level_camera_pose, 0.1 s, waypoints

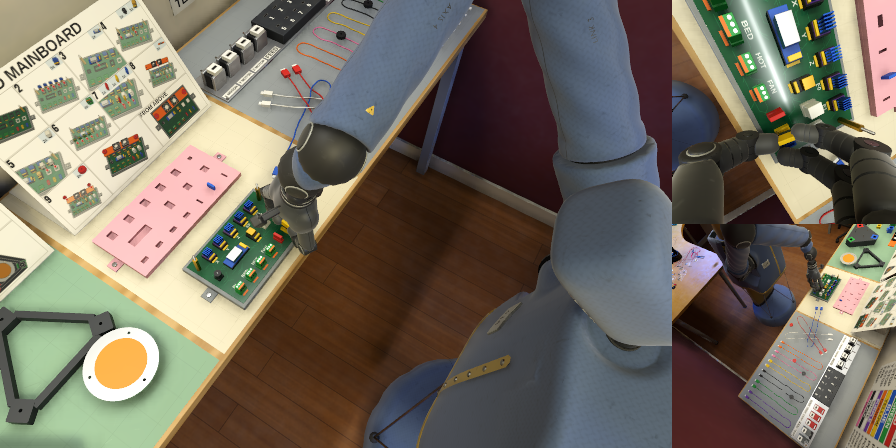R -69 847 510, -14 96 23, -50 -27 82, 3, tips 0 -16 158, 15 17 160, -15 3 157. Base. Camera 1618, 2 85 52, 100 -3 0
R483712378486596523450473582003t500500500i500500500m500500500 B500500500

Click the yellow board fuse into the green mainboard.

R476700385488597522449475582000t500504498i500492497m500502501
